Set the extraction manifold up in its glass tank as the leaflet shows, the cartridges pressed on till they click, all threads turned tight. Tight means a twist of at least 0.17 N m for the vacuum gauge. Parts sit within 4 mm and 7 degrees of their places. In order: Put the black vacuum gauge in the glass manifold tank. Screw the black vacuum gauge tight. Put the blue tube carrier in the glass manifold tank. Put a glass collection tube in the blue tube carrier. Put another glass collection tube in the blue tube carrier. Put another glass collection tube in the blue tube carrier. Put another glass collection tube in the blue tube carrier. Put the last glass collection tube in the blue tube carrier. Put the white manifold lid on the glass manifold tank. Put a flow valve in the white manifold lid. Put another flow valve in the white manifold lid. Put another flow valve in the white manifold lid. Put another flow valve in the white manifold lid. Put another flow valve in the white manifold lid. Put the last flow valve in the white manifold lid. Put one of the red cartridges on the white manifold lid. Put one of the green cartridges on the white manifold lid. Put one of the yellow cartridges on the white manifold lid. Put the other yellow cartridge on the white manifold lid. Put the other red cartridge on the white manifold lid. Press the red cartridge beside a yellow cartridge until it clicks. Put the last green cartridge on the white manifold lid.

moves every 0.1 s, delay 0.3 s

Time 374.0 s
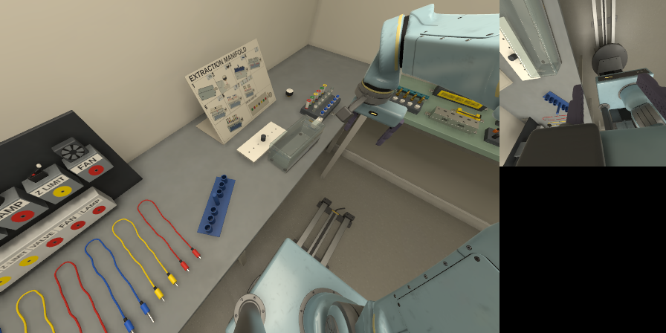C556 R568584339500600500577500436072e560519258 E540556

hold
B501500502
B504500507
B508500513
B512500520
B515499526
B519499533
B523499539
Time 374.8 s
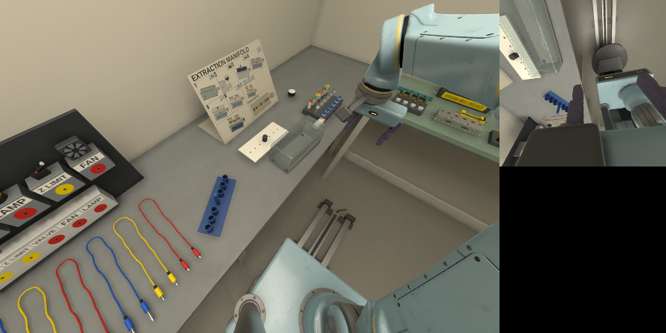C556 R568584339500600500577500436072e560519258 E540556

B528497545
B531496551
B535494556
B537492560
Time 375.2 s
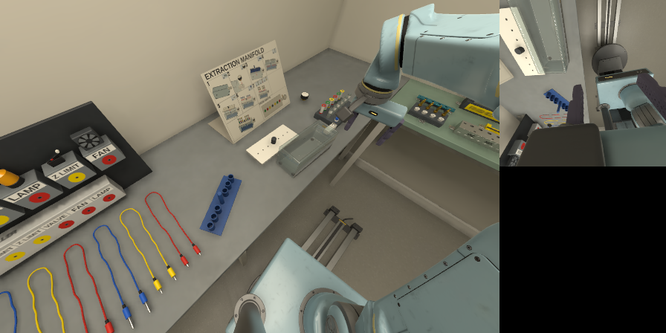C556 R568584339500600500577500436072e560519258 E540556

B541490566
B542487568
B544483572
B545480575
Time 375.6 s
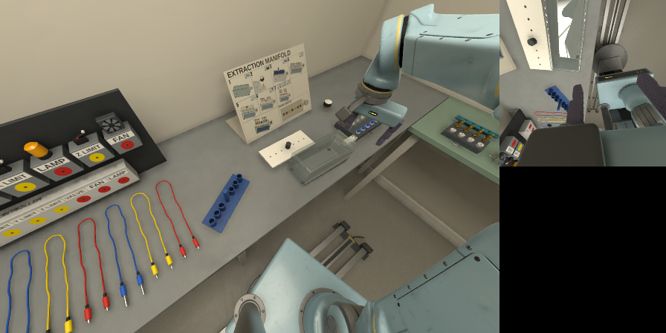C556 R568584339500600500577500436072e560519258 E540556

B546478578
B547474582
B545470583
B543468584
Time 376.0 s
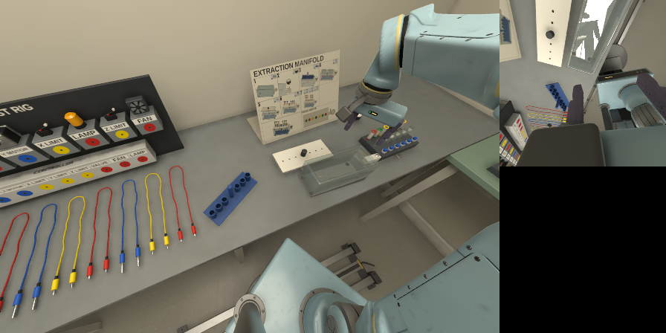C556 R568584339500600500577500436072e560519258 E540556

B541466585
B537464583
B534462585
B530462583
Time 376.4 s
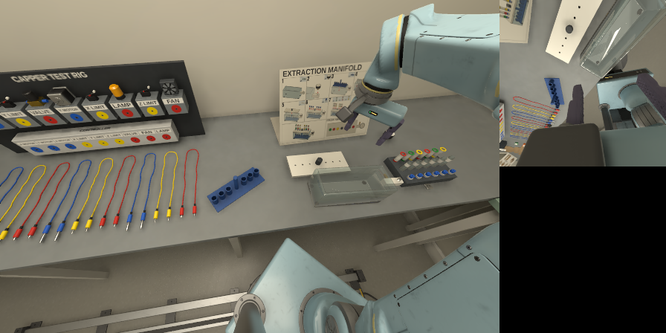C556 R568584339500600500577500436072e560519258 E540556

B526463579
B522463578
B519464577
B515466573
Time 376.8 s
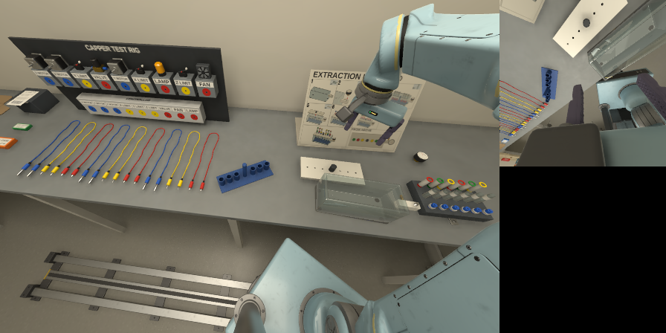C556 R568584339500600499577500436072e560519258 E540556

B511469569
B509472565
B507475560
B505478556
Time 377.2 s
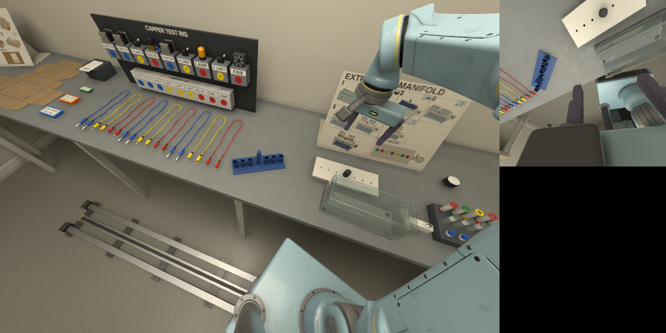C556 R568584339500600499577500436072e560519258 E540556

B503480552
B502483546
B501486540
B500489533
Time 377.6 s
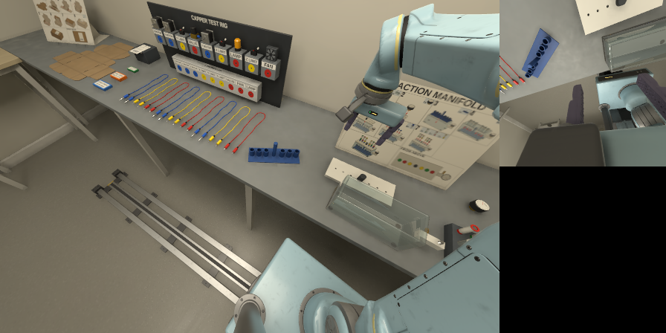C556 R568584339500600499577500436072e560519258 E540556

B500491528
B500493522
B500495515
B500498508
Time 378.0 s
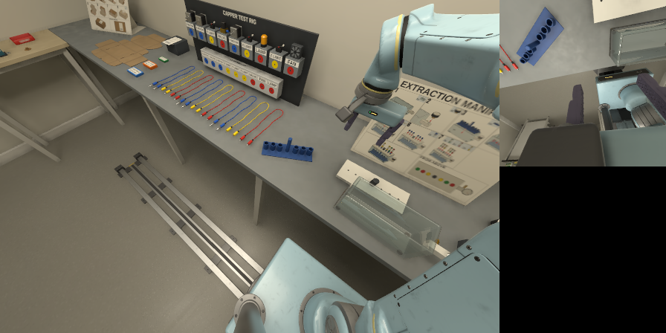C556 R568584339500600500577500436072e560519258 E540556

hold
hold
hold
E499500
